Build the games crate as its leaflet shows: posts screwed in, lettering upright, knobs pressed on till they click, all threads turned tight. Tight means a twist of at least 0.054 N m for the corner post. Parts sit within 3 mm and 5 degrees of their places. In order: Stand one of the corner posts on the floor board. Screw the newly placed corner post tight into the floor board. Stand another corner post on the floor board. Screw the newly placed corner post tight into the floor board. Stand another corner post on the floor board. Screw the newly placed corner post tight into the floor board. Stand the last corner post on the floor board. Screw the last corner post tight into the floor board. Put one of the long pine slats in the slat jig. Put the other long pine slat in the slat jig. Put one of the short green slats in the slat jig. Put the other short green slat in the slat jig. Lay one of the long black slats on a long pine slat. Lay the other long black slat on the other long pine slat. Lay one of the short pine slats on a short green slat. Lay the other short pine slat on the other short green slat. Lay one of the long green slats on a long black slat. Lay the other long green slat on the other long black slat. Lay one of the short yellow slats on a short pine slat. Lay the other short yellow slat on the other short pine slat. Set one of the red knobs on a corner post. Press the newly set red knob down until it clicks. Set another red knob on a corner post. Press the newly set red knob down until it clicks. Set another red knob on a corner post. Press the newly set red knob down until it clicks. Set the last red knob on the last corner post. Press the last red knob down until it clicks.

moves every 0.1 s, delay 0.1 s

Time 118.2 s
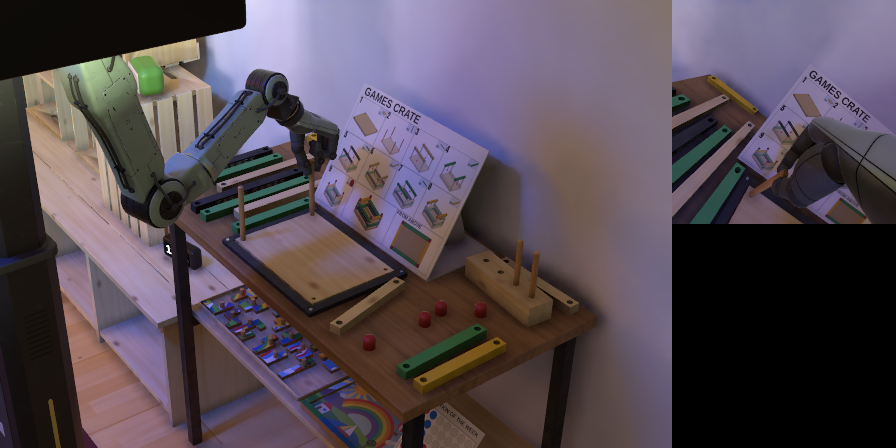C531 R486786777501600500581500559000t519543649i522569650m508553579r487549571e412759693

hold
hold
Rr500502499
hold
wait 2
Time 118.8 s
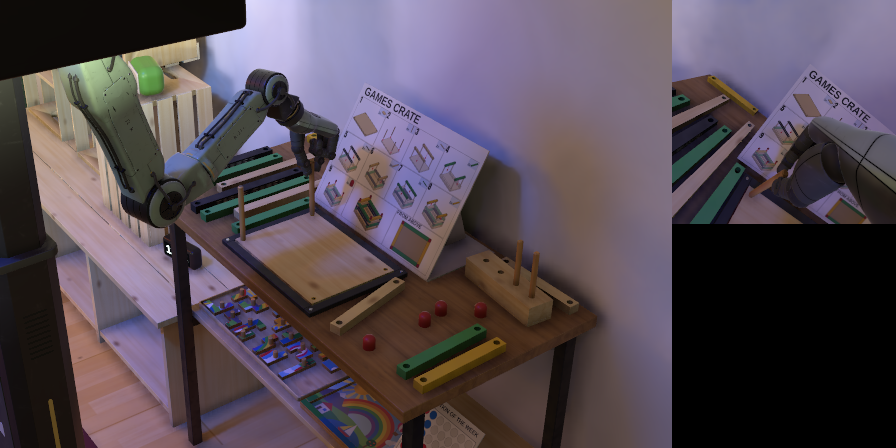C531 R486786777501600500581500559000t519542649i522568650m508554576r486552568e412759693

Rt501506498i501494498m500500501r500500501
Rt500497500i501503500m500500502r500499502
Rt499495500i501505500m500500503r500499503
Rt495497500i504503500m500500503r500499503
Rt491501500i508499500m500500503
Rt489506500i510495500m500500503r500500502
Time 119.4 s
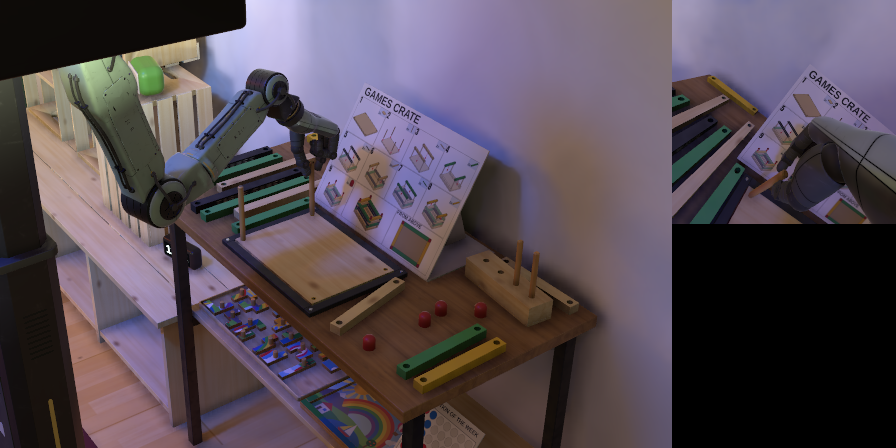C531 R486786777501600500581500559005t516538649i525572650m508554580r487551571e412759693

Rt491507500i508494500
Rt498507500i503494500m500500502r500500502
Rt504508500i497492499
Rt508509499i494491498
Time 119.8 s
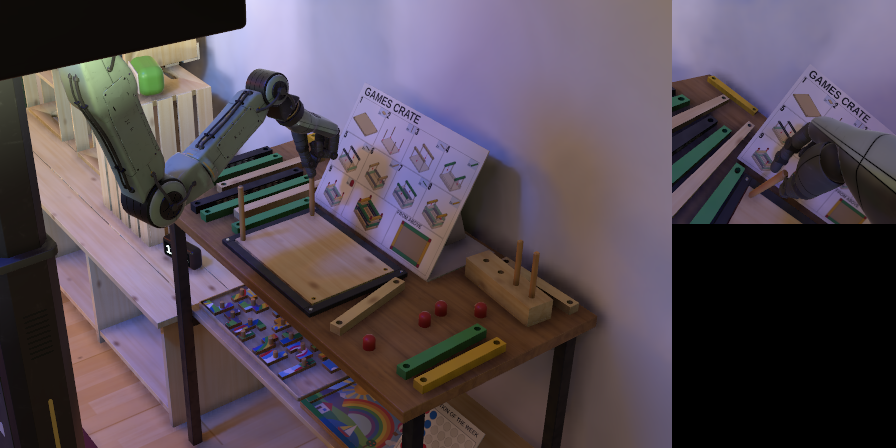C531 R486786777501600500581500559000t507546649i534565651m508553583r487551573e412759693

Rt509505499i496494498m500500501
Ri497495498r500500501
hold
Rt507504499i497496498
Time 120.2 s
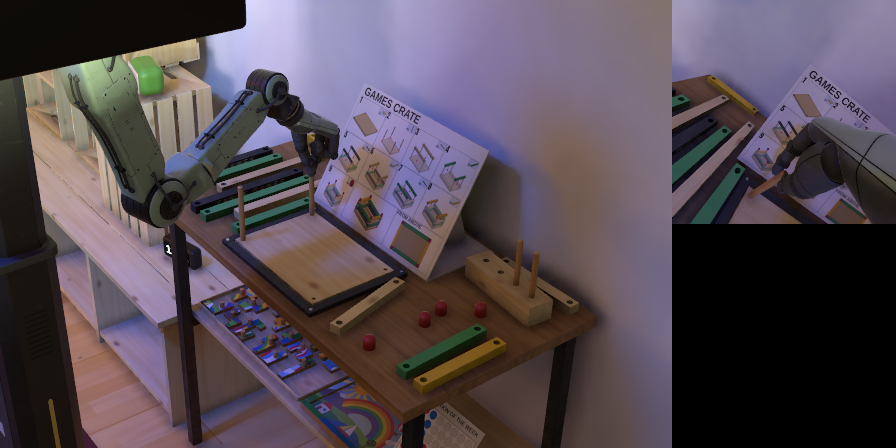C531 R486786777501600500581500559000t511548649i530564651m508553584r487551574e412759693

Rt508504499i496495498
Rt509505498i496495497
Rt509506498i496494497
Rt508506497m500500501
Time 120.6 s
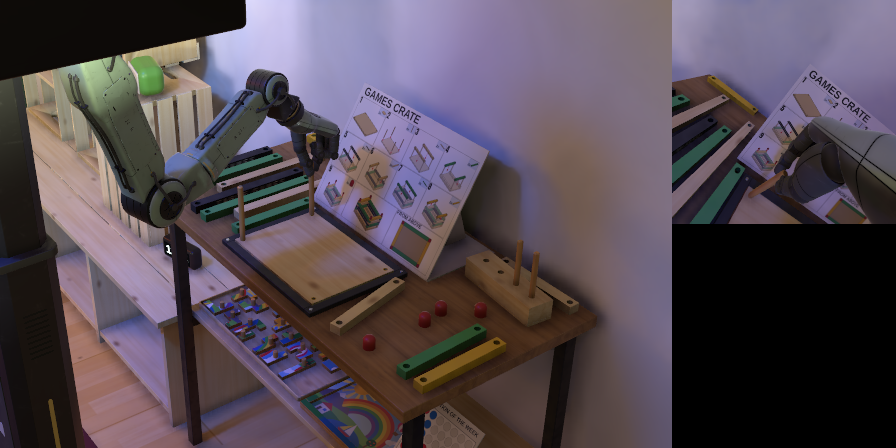C531 R486786777501600500581500559000t514545649i525566651m508553584r486551575e412759693

Rt508507498
Rt504499500i499502500
Rt503496500i499505500
Rt503495500i499506500
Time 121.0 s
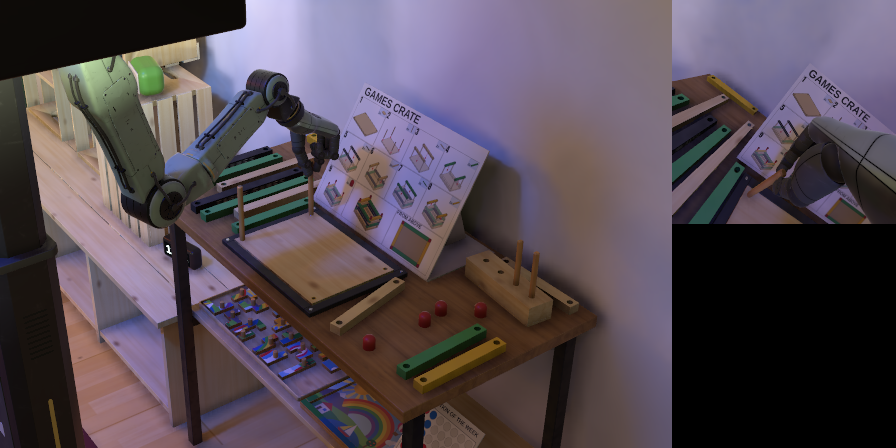C531 R486786777501600500581500559000t518542649i522568650m508553585r486551575e412759693

Rt499497500i501504500
Rt493500500i506501500
Rt488504500i510496500
Rt488507500i510494500
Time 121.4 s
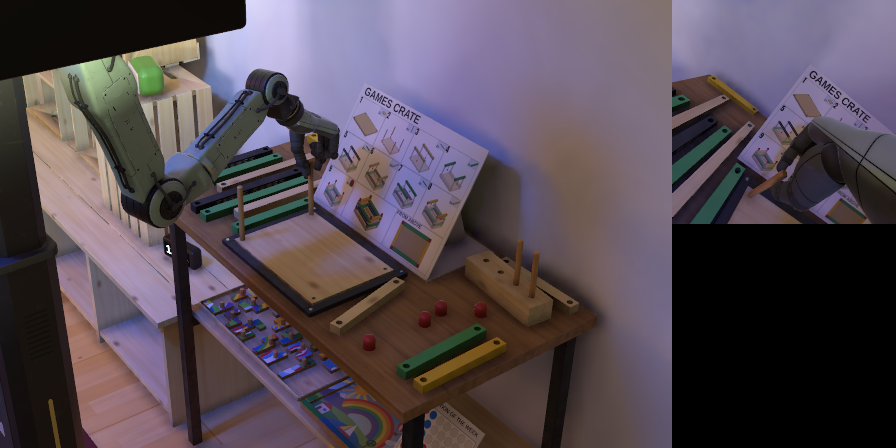C531 R486786777501600500581500559005t515539649i526572650m508554585r486551575e412759693

Rt494508500i506493500
Rt502508499i500493499
Rt508509499i496491498
Rt508508499i495492498
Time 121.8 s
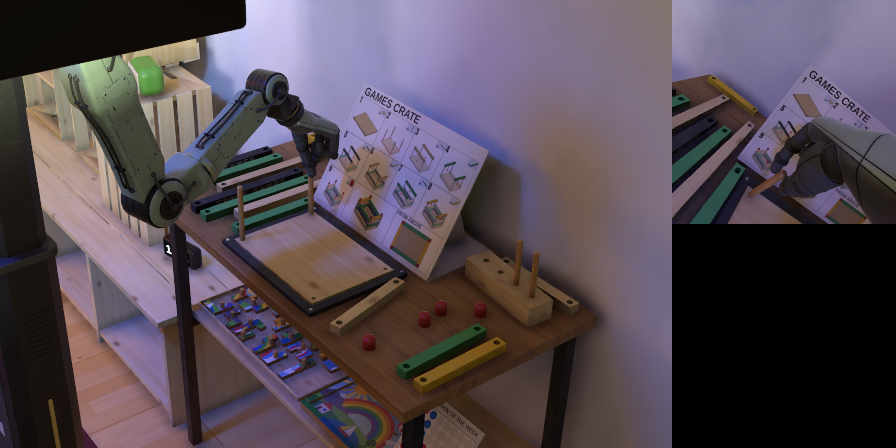C531 R486786777501600500581500559000t508548649i533564650m508554585r486551575e412759693

Rt507503500i496495499
hold
Rt507502499i497496498
Rt507503499i496495498
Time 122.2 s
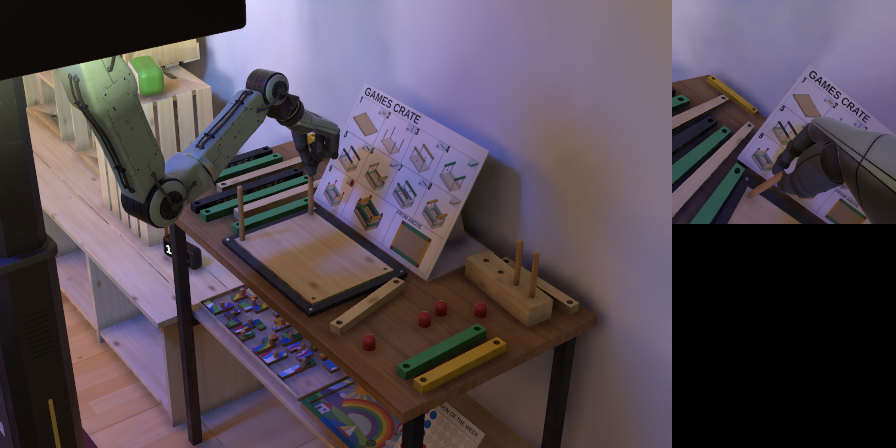C531 R486786777501600500581499559000t511549649i529564651m508554585r486551575e412759693

Rt508503498i496495497
Rt507503498i496495497
R499501500t508504498
Ri498495498
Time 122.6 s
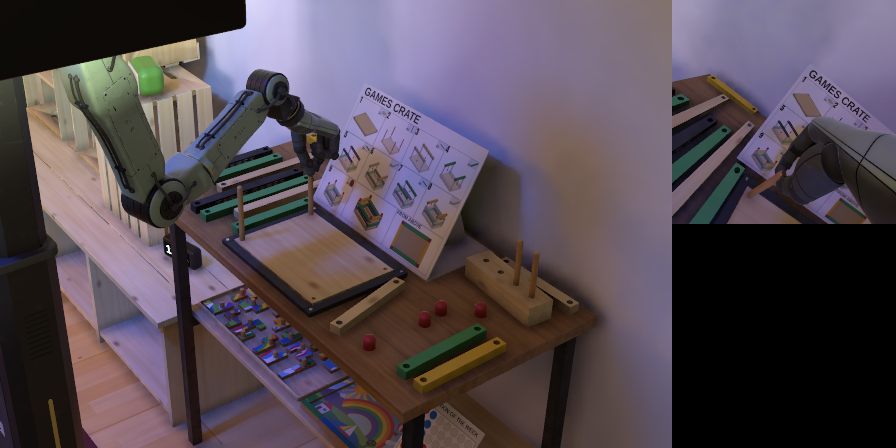C531 R486786777501600500581500559000t515547648i524565650m508554585r486551575e412759693

Rt508505499
Rt505494501i499505501
Rt504491501i499508501
Rt503492501i500507501
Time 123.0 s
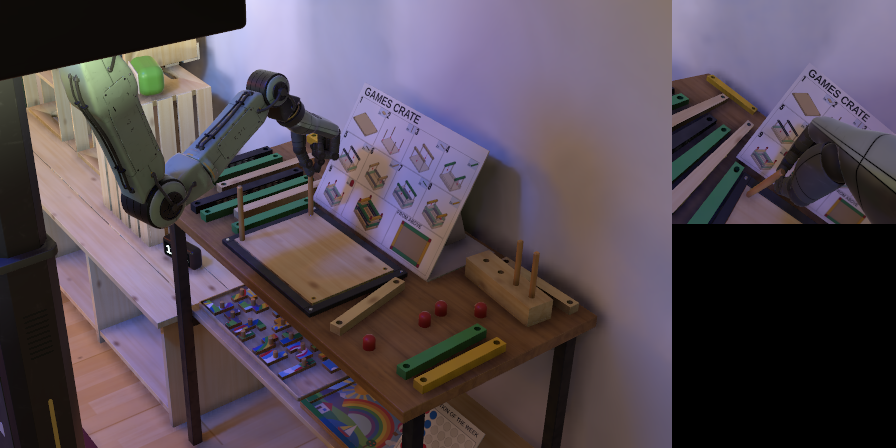C531 R486786777501600500581500559000t517543649i522568650m508554585r486551575e412759693

Rt496497500i504503500
Rt490502500i509498500
Rt488506500i511494500
Rt492508500i508493500
